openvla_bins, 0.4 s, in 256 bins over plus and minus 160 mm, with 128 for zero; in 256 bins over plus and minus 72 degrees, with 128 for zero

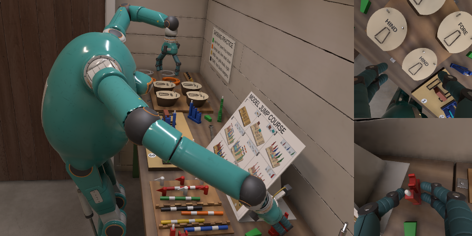R 287 290 934, 49 51 71, 45 55 -71, 27, tips 0 -23 146, 12 22 147, -12 22 147. L -45 -244 1679, -8 90 43, 80 31 -51, 94, tips 0 56 146, 12 -55 147, -12 -55 147. Base. Camera 685, 9 -90 -42

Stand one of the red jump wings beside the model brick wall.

128 128 128 128 128 128 21 128 133 128 128 122 128 128 122 128 128 128 128 128 128 128 190 128 128 128 128 128 128 128 128 128 128 128 128
